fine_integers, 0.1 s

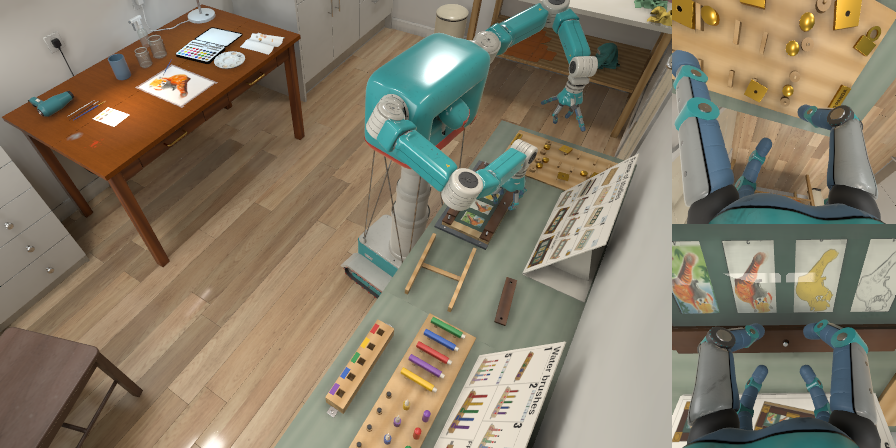R 390 -15 62, 1 0 -100, 59 81 1, 60, tips 0 -37 123, 37 0 123, 0 37 123, -37 0 123. L 359 391 160, 0 0 -100, -29 -96 0, 45, tips 0 29 123, 96 0 109, 0 -29 123, -96 0 108. Base. Camera 739 -1179 1246, -46 44 -77, 72 69 -4
39038,-1520,6199,9744,29800,109,5983,0,-3672,12321,3656,0,12271,0,3651,12305,-3686,0,12327,35930,39147,16009,31062,-4606,-29,4484,0,2901,12270,9563,0,10914,0,-2923,12270,-9615,0,10841,0,0,0

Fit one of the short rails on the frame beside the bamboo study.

40483,-3943,7566,11292,29253,98,5795,0,-3579,12304,3662,0,12371,0,3570,12304,-3545,0,12274,35921,39130,16016,31064,-4607,-26,4526,0,2924,12276,9657,0,10863,0,-2867,12268,-9598,0,10856,0,0,2
